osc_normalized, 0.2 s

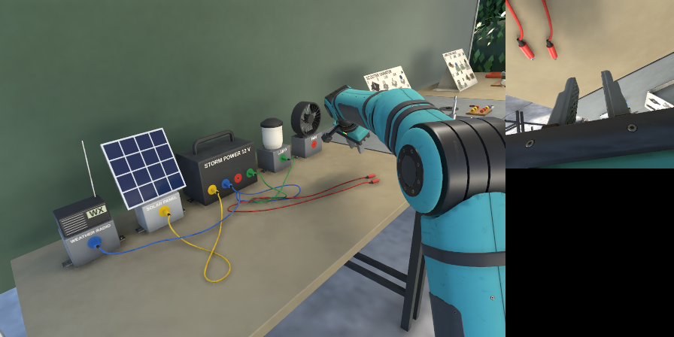R 475 -817 117, -8 -58 -81, 88 -42 22, 30. Camera 216 217 500, 52 -76 -39, -84 -53 -9

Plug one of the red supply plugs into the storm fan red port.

[-0.090, 0.011, -0.121, -0.053, 0.163, -0.141, 0.46]
